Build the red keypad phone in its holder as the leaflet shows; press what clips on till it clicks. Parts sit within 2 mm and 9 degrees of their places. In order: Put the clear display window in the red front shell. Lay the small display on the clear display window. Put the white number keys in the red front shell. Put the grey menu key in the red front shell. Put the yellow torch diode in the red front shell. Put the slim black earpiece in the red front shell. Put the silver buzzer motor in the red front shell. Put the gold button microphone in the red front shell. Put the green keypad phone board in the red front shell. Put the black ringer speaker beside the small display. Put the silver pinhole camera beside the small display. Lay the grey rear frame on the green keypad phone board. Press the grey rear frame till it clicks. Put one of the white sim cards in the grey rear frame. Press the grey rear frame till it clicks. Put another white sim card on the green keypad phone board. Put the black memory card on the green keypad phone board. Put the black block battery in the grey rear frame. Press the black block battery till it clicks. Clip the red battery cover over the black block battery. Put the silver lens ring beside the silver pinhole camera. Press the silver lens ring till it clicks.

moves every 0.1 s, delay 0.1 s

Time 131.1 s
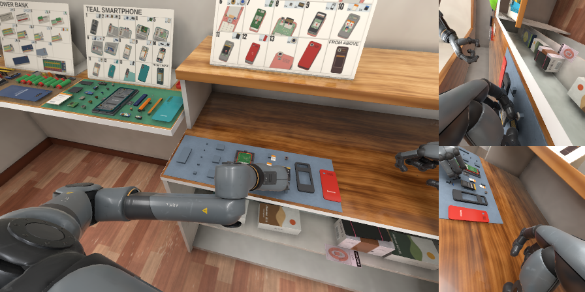C546 R629607324499600501448499585025t517518607i527575609m506544575r487540566e621580222 L538626334514575565401509512004t517470608i525442609m506456570r487460563e420603301

L499492501
L496492506496500501500
L493491512491500502500
L490492518486500503500
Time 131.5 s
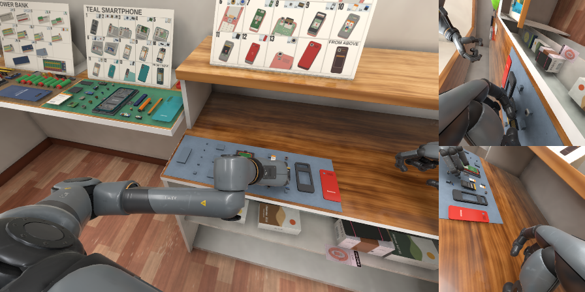C546 R629607324499600501448499585025t517518607i527575609m506544575r487540566e621580222 L536622337513579560401508511004t517470608i525442609m506456570r487460563e419598305

L488494521484500504500
L487495523483500505500
L487496523482500505500
L487498524482499504500
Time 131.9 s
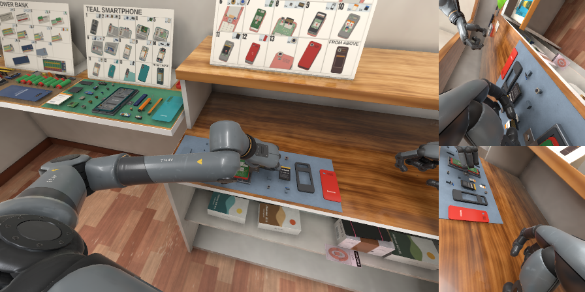C546 R629607324500600501448499585025t517518607i527575609m506544575r487540566e621580222 L531621346507592539401504510004t517470608i525442609m506456570r487460563e417587312

L487500524482499504500
L487501523481500505500
L487502522482500505500
L489503519485500503500
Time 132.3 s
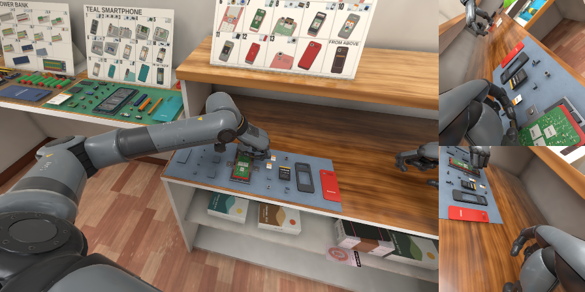C546 R629607324500600501448499585025t517518607i527575609m506544575r487540566e621580222 L525622355500599513400499509004t517470608i525442609m506456570r487460563e420580317

L492504514489500502500
L496505507493500502500
L499505502
L500503500500500500500
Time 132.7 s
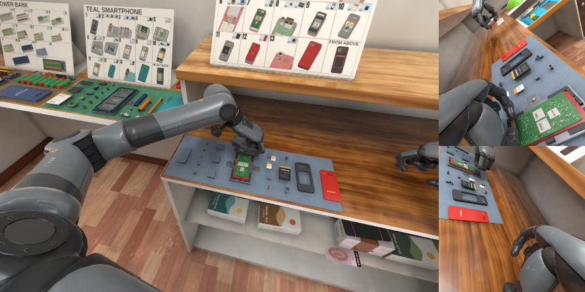C546 R629607324500600501448499585025t517518607i527575609m506544575r487540566e621580222 L523624358498600502400498509004t517470608i525442609m506456570r487460563e423580319

hold
hold
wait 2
L499502500500499499500
L499504500500498498500
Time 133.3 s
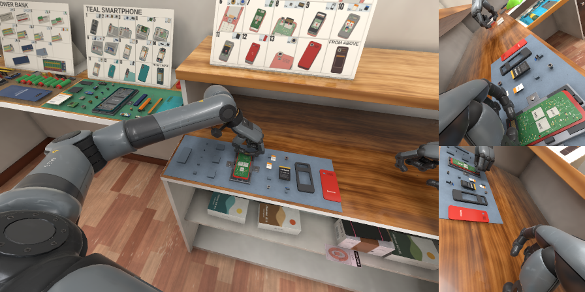C546 R629607324499600501448499585025t517518607i527575609m506544575r487540566e620580222 L523624358499600502400498509004t517470608i525442609m506456570r487460563e422580318

L500504500
L500502500501499499500
hold
hold
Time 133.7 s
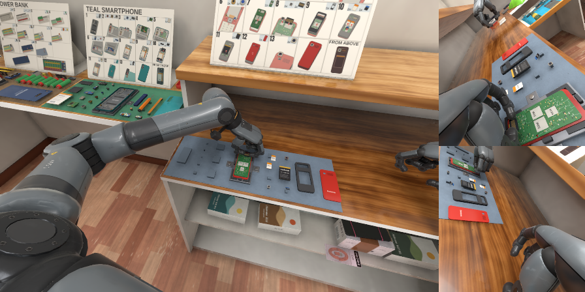C546 R629607324499600501448499585025t517518607i527575609m506544575r487540566e621580222 L523625358501600503400500507004t517470608i525442609m506456570r487460563e421581317

hold
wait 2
Lt501499500i500501499
Lt500499500i500501500
Lt500501500i500499500
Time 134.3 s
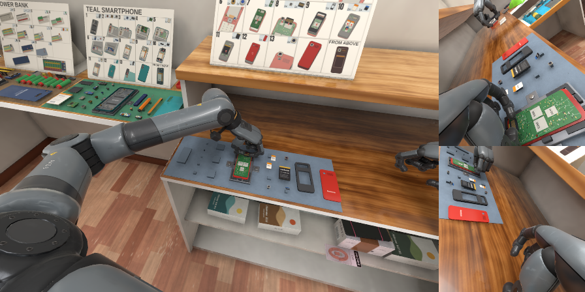C546 R629607324499600501448499585025t517518607i527575609m506544575r487540566e621580222 L523625359501600503400500507005t517470608i525442609m506456570r487460563e421581317

Lt500502500i500498500
Lt500503500i500497500
Lt500501500i500496500m500500502r500500502
Lt500499500m500500503r500500503
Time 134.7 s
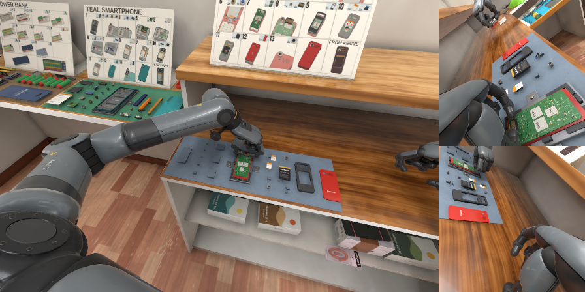C546 R629607324499600501448499585025t517518607i527575609m506544575r487540566e621580222 L523625359501600503400500507008t517472608i525439609m506456571r487460563e421581317

Lm500500504r500500503
Lr500500502
hold
Lr500500501
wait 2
L500495500
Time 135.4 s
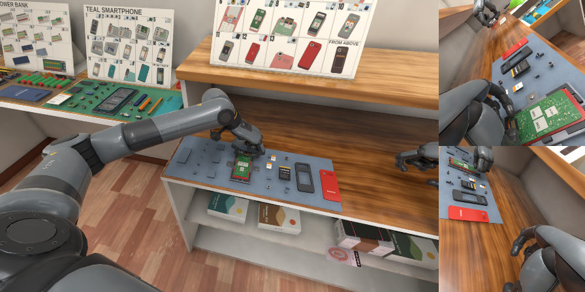C546 R629607324500600501448499585025t517518607i527575609m506544575r487540566e621580222 L523625358501600503400500507007t517471608i525437609m506456574r487460566e421581317

L501490499500499500500
L502489494500492500500
L504492488499484500500t500498500i500503500
L506495482499476500500t500498499i500503499
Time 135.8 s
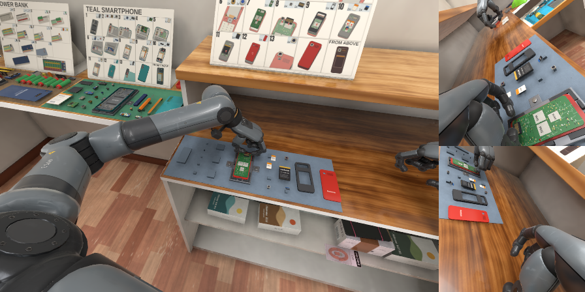C546 R629607324499600501448499585025t517518607i527575609m506544575r487540566e620580222 L523622357500600503400500498007t517470608i525437609m506456574r487460567e420580317

L508496479499470500500t501493497i499507496m500500498r500500498
L509497477500467499500t500499500i500501500m500500501r500500501
L509498477500467499500t501496499i500504499m500500499r500500499
L509499477499467499500t499502502i500498502m500500501r500500501
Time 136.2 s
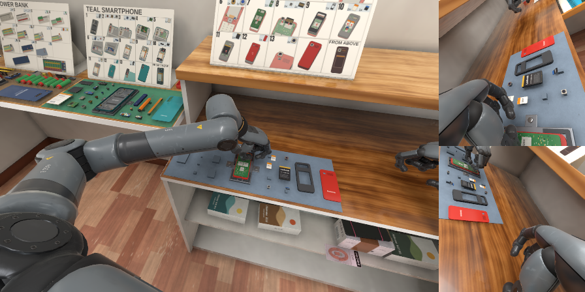C546 R629607324499600501448499585025t517518607i527575609m506544575r487540566e621580222 L527620348499600502410500455001t518466606i525442608m506456574r487460566e419586314

L509499477499467499500t500499500i500501500
L509502477499467500500t499501501i500498501m500500501
L509503478499467500500
L510503477499467500500
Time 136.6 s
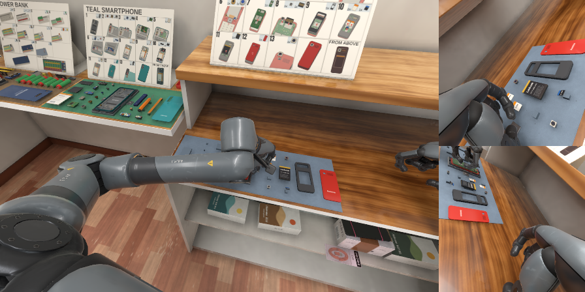C546 R629607324500600501448499585025t517518607i527575609m506544575r487540566e621580222 L530620338500600500442500418001t517466607i525442608m506456575r487460567e430595313

L509505477499468501500t500501500e540517499
L507506481499472501500i500499500
L506506486500478501500
L503506492500488501500
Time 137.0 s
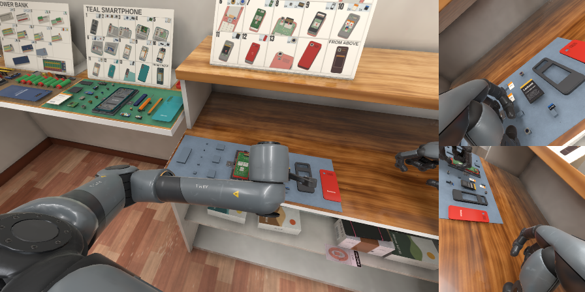C546 R629607324500600501448499585025t517518607i527575609m506544575r487540566e620580222 L534622329501600499483499401002t517467607i525441609m506456575r487460567e444602311

L501506497
hold
hold
hold
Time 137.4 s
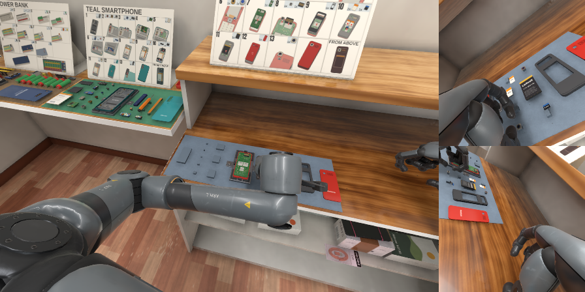C546 R629607324500600501448499585025t517518607i527575609m506544575r487540566e621580222 L534624328500600499489499401002t517467607i525440609m506456575r487460567e446603310

hold
hold
L500505500
L500509500
L499508500
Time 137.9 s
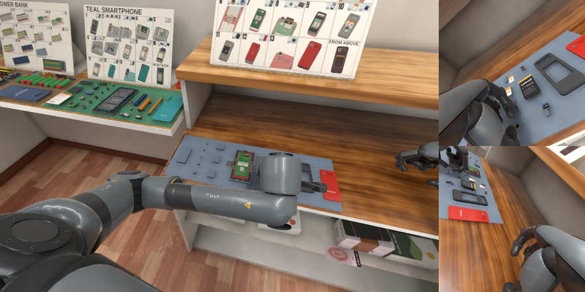C546 R629607324499600501448499585025t517518607i527575609m506544575r487540566e621580222 L534626328500600499489499401003t517467607i525440609m506456575r487460567e445603310

L500505500
hold
hold
Lt500497500i500503500
Lt500495500i499505500
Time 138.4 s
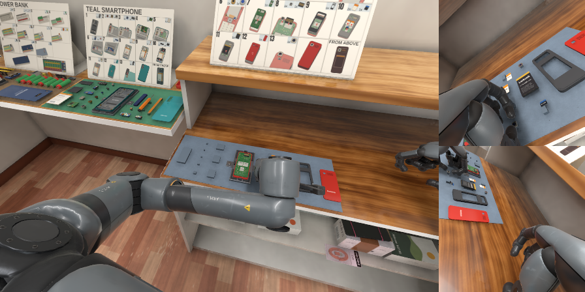C546 R629607324499600501448499585025t517518607i527575609m506544575r487540566e620580222 L534627328500600499489499401002t517467607i525440609m506456575r487460567e445604310

hold
Lt500496500i499505500
Lt500497500i499505500
Lt501500499i500502499m500500499r500500499
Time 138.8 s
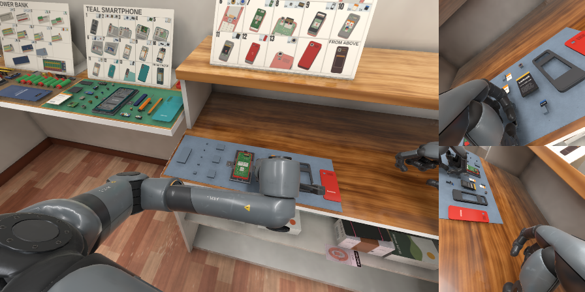C546 R629607324499600501448499585025t517518607i527575609m506544575r487540566e621580222 L534627328500600499489499401000t517463608i525445610m506456575r487460567e445604310

Lm500500498r500500498
Lm500500497r500500497
Lt501497499i500502499m500500497r500500497
hold
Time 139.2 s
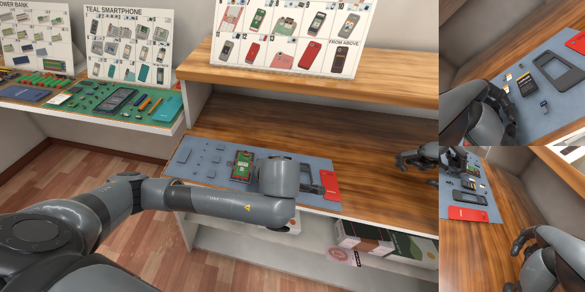C546 R629607324499600501448499585025t517518607i527575609m506544575r487540566e620580222 L534627328500600499489499401000t517464607i525446609m506456572r487460564e445604310

hold
L499494500
L498489501
L494487511
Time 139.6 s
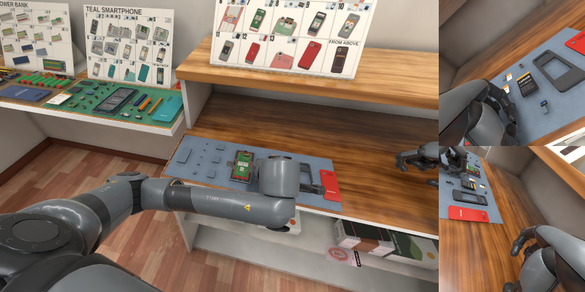C546 R629607324499600501448499585025t517518607i527575609m506544575r487540566e620580222 L534625328500600499489499401000t517463608i525445609m506456571r487460563e445603310

L487489523500501501500
L480492535e478487507
L476495542500501500500
L474497545500502500500
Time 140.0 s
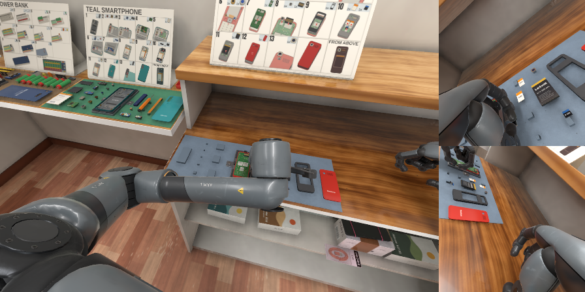C546 R629607324499600501448499585025t517518607i527575609m506544575r487540566e620580222 L528621339499600499488499401000t517463608i525445609m506456571r487460563e437599312

L475501544500502501500
L479504537
L483506529500501500500
L490506516
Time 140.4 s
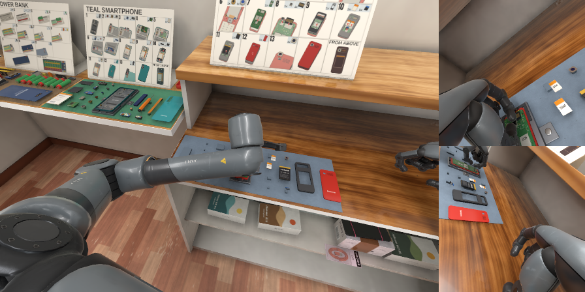C546 R629607324499600501448499585025t517518607i527575609m506544575r487540566e620580222 L518622357498600499486498401000t517463608i525445609m506456571r487460563e429595312

L497505505
hold
hold
hold
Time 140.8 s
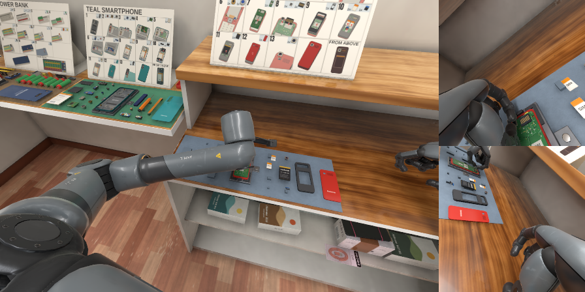C546 R629607324499600501448499585025t517518607i527575609m506544575r487540566e620580222 L517624359498600499485499401000t517463608i525445609m506456571r487460563e428595312

hold
hold
L500502500502500500500t500498499i500503498m500500499r500499499
L499504500503499500500
L499504500
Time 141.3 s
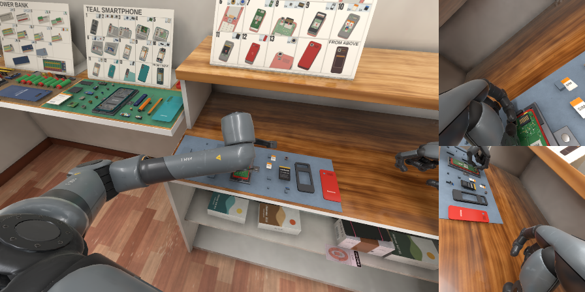C546 R629607324499600501448499585025t517518607i527575609m506544575r487540566e620580222 L517625359498600501486501401000t517464608i525445609m506456570r487459562e428596311

L500502500
hold
hold
hold
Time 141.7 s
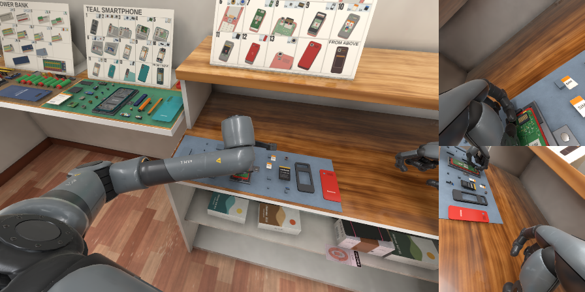C546 R629607324499600501448499585025t517518607i527575609m506544575r487540566e620580222 L517625359498600502486501401000t517464608i525445609m506456570r487459562e428596311

hold
L500500500
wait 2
Lt500499500i500501500
Lt500499500i500501500
Lt500501500i500499500
Lt500502500i500498500
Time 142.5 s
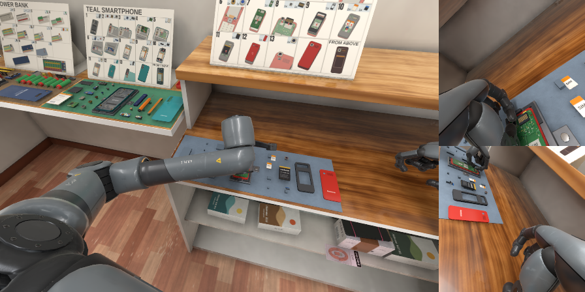C546 R629607324499600501448499585025t517518607i527575609m506544575r487540566e621580222 L517626359498600502486501401000t517464608i525445609m506456570r487459562e428596311

Lt500503500i500497500
Lt500501500i500497500m500500502r500501502
Lm500500503r500501503
Lm500500504r500501504
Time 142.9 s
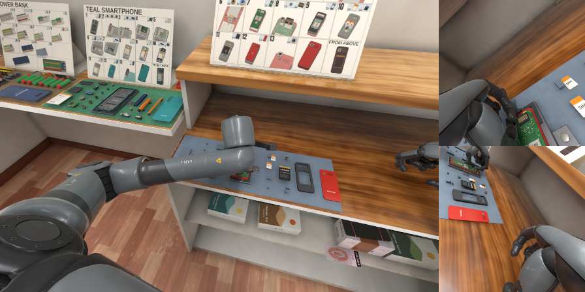C546 R629607324499600501448499585025t517518607i527575609m506544575r487540566e621580222 L517626359498600502486501401000t517466608i525442609m506456572r487460564e428596311

hold
hold
R488500504500497500500t500497500i500503500 L500495500m500500501r500500501
R475502509500492500500 L498489499500501500500
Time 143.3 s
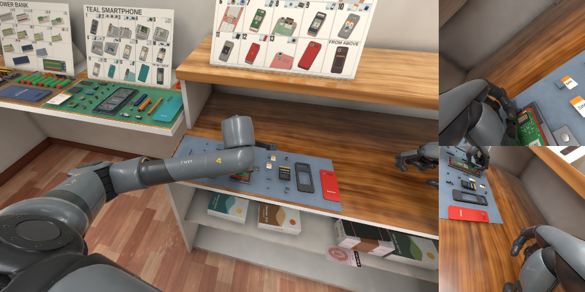C546 R627607325499600501446499584026t517517607i527576609m506544575r487540566e620580222 L517625359498600502486501401000t517465608i525442609m506456574r487460566e428596312

R464504514500488500500 L488485498500505500500e485490500
R457506517500486500500 L477484496500510500500t500503500i500498500
R454507519500485500500 L466482494499514500500t500508500i501492500
R454508518500485500500 L458481492499517500500t500513501i501487500
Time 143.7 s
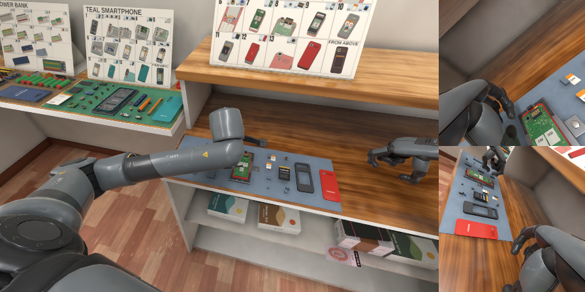C546 R609610332499600501431499572029t517515608i527578609m506544575r487540566e617583231 L508618358498600501473501404004t517468608i525439609m506456575r487460567e416591309

R454509518500485500500 L455481491499519500500t500513501i501486500
R454511518500485500500 L455481491499519500500t500510501
R455512518500485500500 L456482491499519500500t500505500
R455513517500486500500 L457484491499519500500t500502499
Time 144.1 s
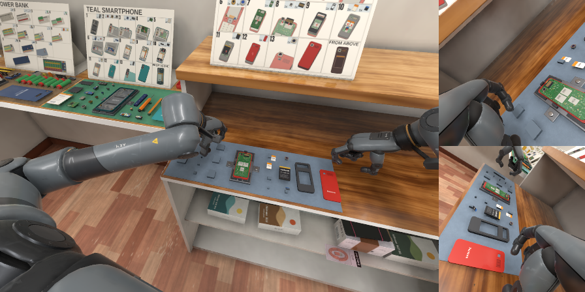C546 R590614340500600500416500554029t517515608i527578609m506544575r487540566e612586243 L489610354499600501447500415024t517482609i526426609m506456575r487460567e394577296

R454514518500486500500 L457485491499519500500
R455514518501485500500 L457485491499519500500e476486460
R462513515501487501500 L456487492499519500500e485504463
R471512511500491500500 L456489493499518500500e491514467
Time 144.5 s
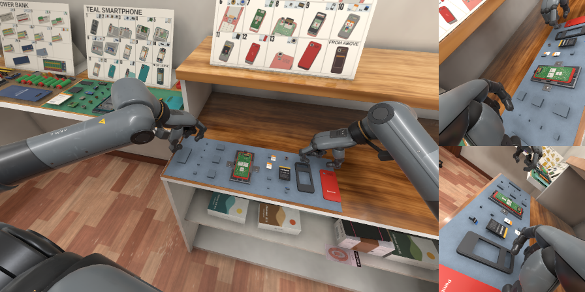C546 R571620347499600500407499536029t517515608i527578609m506544575r487540566e604587254 L470603350500600501425500434025t517482608i527425609m506456575r487460567e383570279

R484509506500495500500 L462491494499515501500
R495506503 L469494495499512501500
R500504500 L483500497
L494504499498502501500
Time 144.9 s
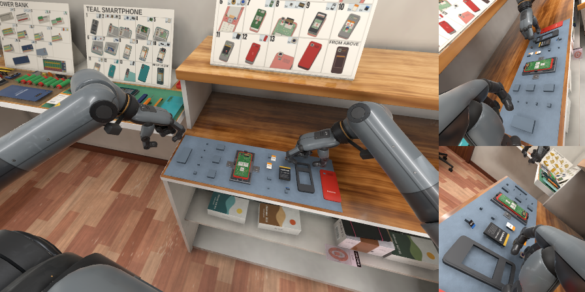C546 R567623349499600500405499531029t517515608i527578609m506544575r487540566e601587257 L458601348500600501415500448025t517482608i527425609m506456575r487460567e382575270

R501500500 L498504501
hold
hold
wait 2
R500504500
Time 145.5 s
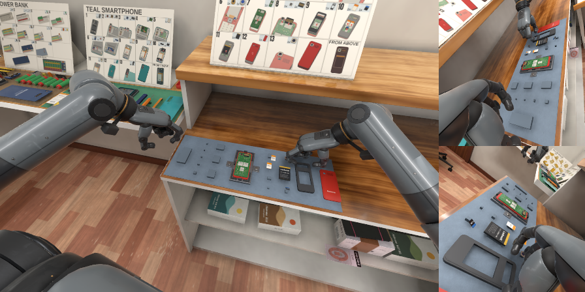C546 R567623349499600500405499531029t517515608i527578609m506544575r487540566e601587257 L457602348499600499414499448025t517482608i527425609m506456575r487460567e382575271

R500508500
R500508499
R500505499
R500503500
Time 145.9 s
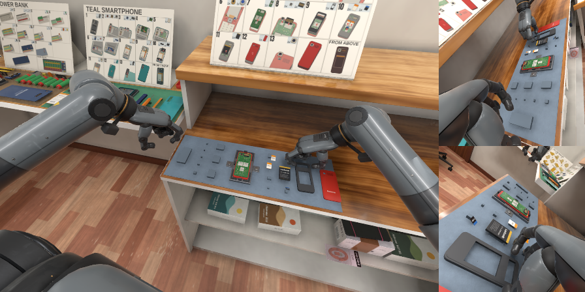C546 R567626349499600500405499532029t517515608i527578609m506544575r487540566e601589257 L457602348499600499414499448025t517482608i527425609m506456575r487460567e382575271

hold
hold
Rt501503500i500497500
Rt500505500i499495500
hold
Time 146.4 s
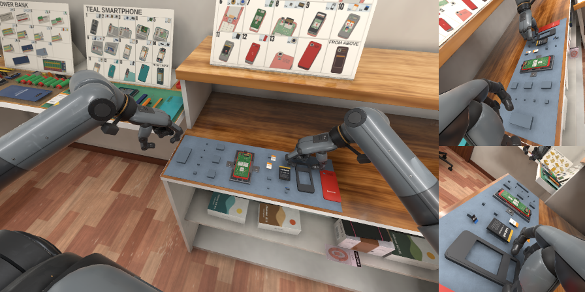C546 R567627349499600500405499532027t517516608i527577609m506544575r487540566e601589257 L457602348499600499414499448025t517482608i527425609m506456575r487460567e382575271

Rt500504500i500495500
Rt501501499i500498499
Rt501503499i500496499m500500498r500500498
Rt501506498i500494497m500500497r500500497
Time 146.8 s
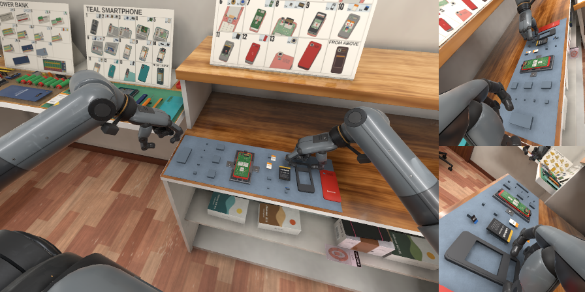C546 R567626349499600500405499532025t517517608i526574609m506544575r487540566e601589257 L457602348499600499414499448025t517482608i527425609m506456575r487460567e382575271

Ri500494498
Rt500507499i499493498m500500497r500500497
Rm500500497r500500497
Rm500500497
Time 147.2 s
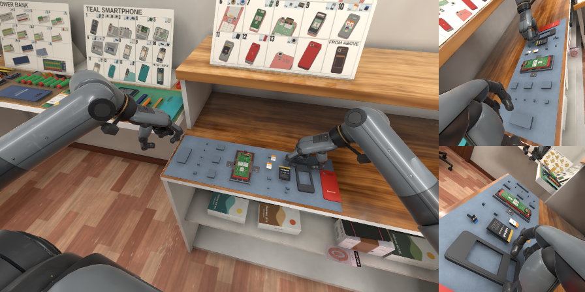C546 R567626349499600500405499532025t517517608i527575609m506544571r487540563e601589257 L457602348499600499414499448025t517482608i527425609m506456575r487460567e382575271

Rm500500497r500500497
hold
R500499500t501507498m500500497r500501497
R500497500
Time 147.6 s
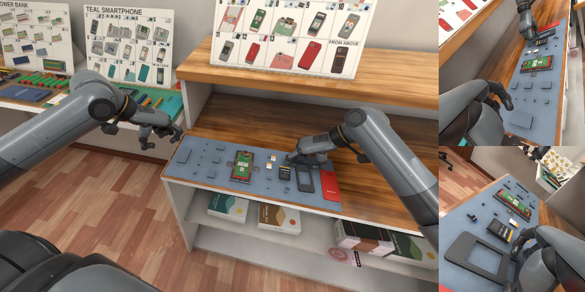C546 R567626349499600500405499532025t517517608i526574609m506544568r487540559e601589257 L457602348499600499414499448025t517482608i527425609m506456575r487460567e382575271

R500494500m500500497r500501498
R500490500
R500488500
R500491500m500501499r500501499
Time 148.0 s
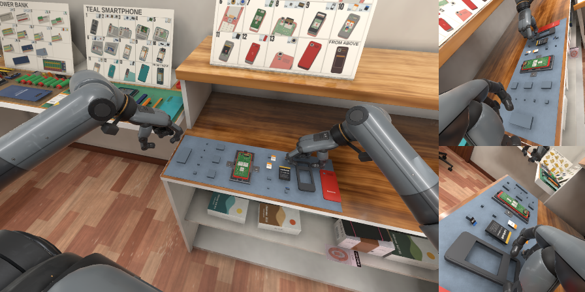C546 R567623349499600500405499531025t517518608i527575609m506544565r487541557e601587257 L457602348499600499414499448025t517482608i527425609m506456575r487460567e382575271

hold
hold
hold
R500498500
R498496500
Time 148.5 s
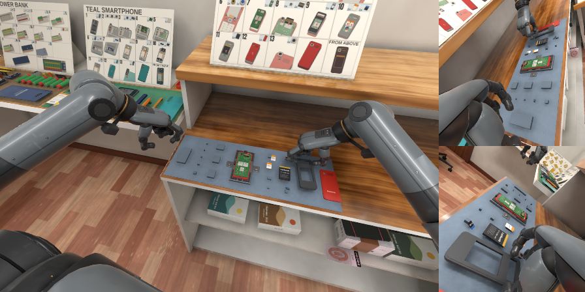C546 R567622349499600500405499532025t517518608i527575609m506545564r486542556e601587257 L457602348499600499414499448025t517482608i527425609m506456575r487460567e382575271

R487493502
R474491506500501500500
R461492509500502500500
R452494511500503501500
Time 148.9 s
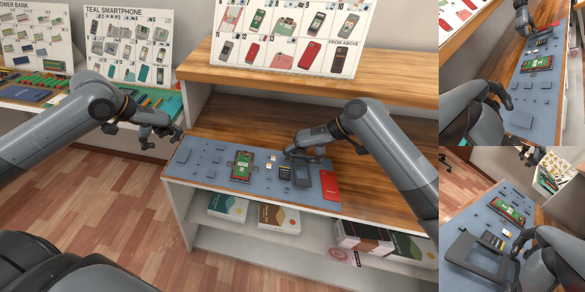C546 R559619351499600500405499533025t517518608i527575609m506545564r486542556e598587261 L457602348499600499414499448025t517482608i527425609m506456575r487460567e381575271

R448496511500503501500
R448497511500503500500
R449500511500502500500
R450503511500502500500
